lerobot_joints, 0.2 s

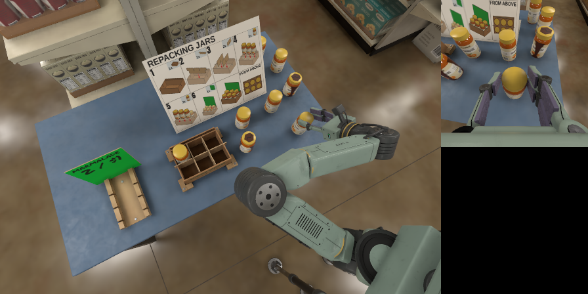R joints -19 115 73 141 108 98 -110, 552 -288 118, 74 -19 -65, -25 -97 0, 49. Torso joints 592. Base. Camera 563 184 823, 21 -25 -94, -76 -65 0
{"j1.pos": -18.9, "j2.pos": 114.7, "j3.pos": 73.3, "j4.pos": 141.1, "j5.pos": 108.3, "j6.pos": 98.3, "j7.pos": -109.5, "grip.pos": 41, "t1.pos": 591.7, "forward.pos": 0.0, "left.pos": 0.0, "turn_left.pos": 0.0}

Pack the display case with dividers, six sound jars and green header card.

{"j1.pos": -21.3, "j2.pos": 117.0, "j3.pos": 66.2, "j4.pos": 137.4, "j5.pos": 102.6, "j6.pos": 101.2, "j7.pos": -106.4, "grip.pos": 34, "t1.pos": 591.8, "forward.pos": -0.1, "left.pos": 0.0, "turn_left.pos": 0.0}
